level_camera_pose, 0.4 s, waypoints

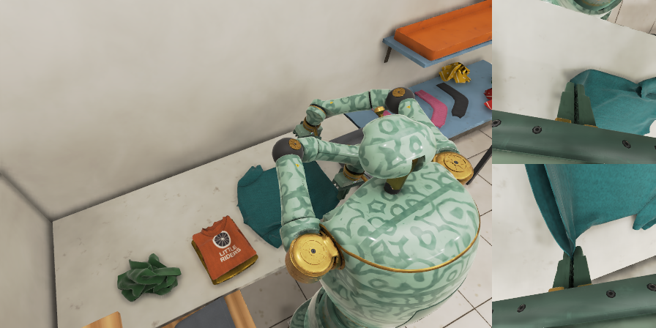R 176 1012 977, -26 96 3, -89 -23 -40, 3. L 300 1011 702, -16 98 -7, -90 -18 -41, 3. Base. Camera 1914, -5 75 66, 100 6 0
R544753494474596503411477460003 L575753426484598493410482459003 B500500500

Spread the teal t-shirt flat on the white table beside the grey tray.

R549762497474596500411476460000 L580761428484598493410483459000
